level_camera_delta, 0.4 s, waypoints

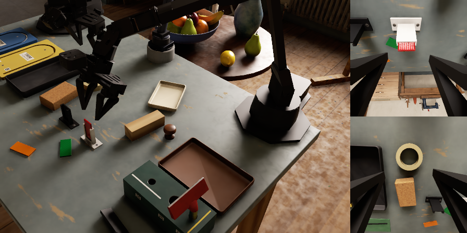R -235 498 882, 3 100 4, 79 0 -62, 66. L -184 538 634, -32 87 -38, 69 -6 -72, 57. Camera 641, 3 65 76, 100 -5 0

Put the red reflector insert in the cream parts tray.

R500500500 L493527496504496504494
